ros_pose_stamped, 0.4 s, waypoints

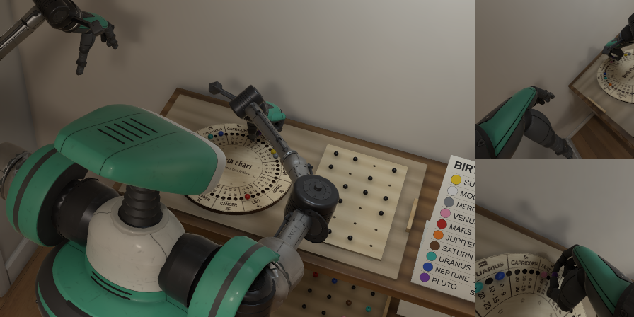R 651 76 40, 0 1 -100, 100 -6 0, 2, tips 18 34 106, 19 58 108, 6 44 66, -10 41 59, -21 41 54. L 431 397 286, 0 1 -100, -100 0 0, 96, tips 15 12 123, 21 -106 124, 4 -106 125, -13 -107 122, -28 -104 102. Base. Camera -614 -561 1414, 61 33 -72, 53 -85 5
right_pose: {position: {x: 0.6506, y: 0.0758, z: 0.0402}, orientation: {x: -0.727, y: -0.687, z: -0.002, w: 0.005}}
right_gripper: {position: 0.0021}
right_thumb: {thumb_x: 0.0176, thumb_y: 0.0339, thumb_z: 0.1060}
right_index: {index_x: 0.0187, index_y: 0.0575, index_z: 0.1077}
right_middle: {middle_x: 0.0062, middle_y: 0.0444, middle_z: 0.0664}
right_ring: {ring_x: -0.0099, ring_y: 0.0414, ring_z: 0.0592}
right_little: {little_x: -0.0212, little_y: 0.0407, little_z: 0.0536}
left_pose: {position: {x: 0.4314, y: 0.3973, z: 0.2863}, orientation: {x: -0.707, y: 0.708, z: 0.002, w: 0.002}}
left_gripper: {position: 0.0960}
left_thumb: {thumb_x: 0.0151, thumb_y: 0.0120, thumb_z: 0.1231}
left_index: {index_x: 0.0211, index_y: -0.1057, index_z: 0.1242}
left_middle: {middle_x: 0.0040, middle_y: -0.1062, middle_z: 0.1253}
left_ring: {ring_x: -0.0125, ring_y: -0.1069, ring_z: 0.1216}
left_little: {little_x: -0.0281, little_y: -0.1044, little_z: 0.1022}
base: {forward: 0.0000, left: 0.0000, turn_left: 0.000}

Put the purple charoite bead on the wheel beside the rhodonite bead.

right_pose: {position: {x: 0.6509, y: 0.0760, z: 0.0295}, orientation: {x: -0.727, y: -0.687, z: -0.002, w: 0.005}}
right_gripper: {position: 0.0001}
right_thumb: {thumb_x: 0.0180, thumb_y: 0.0356, thumb_z: 0.1050}
right_index: {index_x: 0.0188, index_y: 0.0545, index_z: 0.1076}
right_middle: {middle_x: 0.0062, middle_y: 0.0444, middle_z: 0.0663}
right_ring: {ring_x: -0.0100, ring_y: 0.0413, ring_z: 0.0593}
right_little: {little_x: -0.0208, little_y: 0.0407, little_z: 0.0535}
left_pose: {position: {x: 0.4314, y: 0.3972, z: 0.2863}, orientation: {x: -0.707, y: 0.708, z: 0.002, w: 0.002}}
base: {forward: 0.0001, left: -0.0002, turn_left: 0.000}
